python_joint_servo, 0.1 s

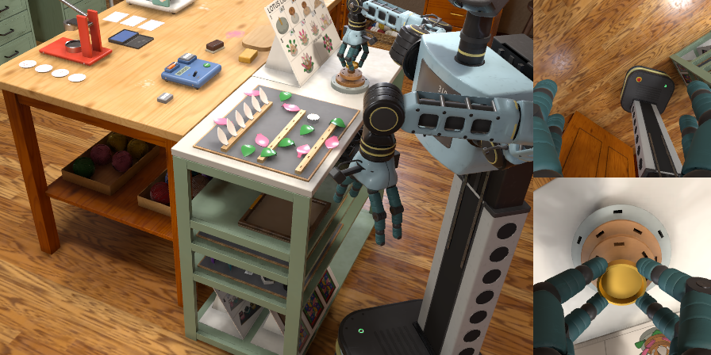R joints 110 139 -97 79 -106 93 94, 23 -713 945, 1 0 -100, 90 44 1, 24, tips 19 -20 130, 19 20 130, -19 20 131, -19 -21 130. L joints -15 128 26 99 -53 91 -53, 430 349 1190, 0 0 -100, 24 -97 0, 112, tips 19 66 131, 19 -66 131, -19 -66 131, -19 66 131. Torso joints 736. Base. Camera 855 1163 1918, -22 -78 -59, -97 25 3
right.servo_j([1.917, 2.432, -1.690, 1.376, -1.843, 1.624, 1.642])
right.gripper.move(0.024)
right.move_thumb(0.019, -0.020, 0.130)
right.move_index(0.019, 0.020, 0.130)
right.move_middle(-0.019, 0.020, 0.131)
right.move_ring(-0.019, -0.021, 0.130)
left.servo_j([-0.257, 2.232, 0.449, 1.721, -0.921, 1.581, -0.933])
left.gripper.move(0.112)
left.move_thumb(0.019, 0.066, 0.131)
left.move_index(0.019, -0.066, 0.131)
left.move_middle(-0.019, -0.066, 0.131)
left.move_ring(-0.019, 0.066, 0.131)
torso.move(0.736)
base.move(0.000, 0.000, 0.000)

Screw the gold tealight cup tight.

right.servo_j([1.975, 2.440, -1.677, 1.379, -1.895, 1.661, 2.249])
right.gripper.move(0.009)
right.move_thumb(0.019, -0.009, 0.126)
right.move_index(0.019, 0.004, 0.124)
right.move_middle(-0.019, 0.001, 0.123)
right.move_ring(-0.019, -0.004, 0.124)
left.servo_j([-0.257, 2.231, 0.448, 1.723, -0.922, 1.579, -0.932])
torso.move(0.737)
